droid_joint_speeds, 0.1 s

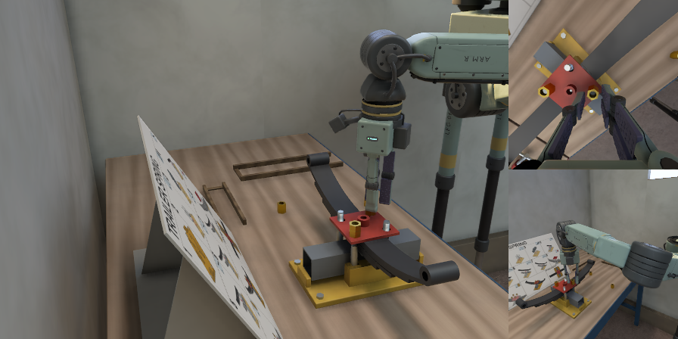R joints -70 110 82 102 69 93 28, 690 133 137, 0 0 -100, -88 -47 0, 27. Torso joints 583. Base. Camera 1268 666 515, -49 -78 -39, -84 54 -3

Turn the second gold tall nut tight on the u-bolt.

[-0.04, 0.08, 0.02, 0.04, -0.09, -0.08, -2.11, 0.78, -0.010, 0.000, 0.000, 0.00]
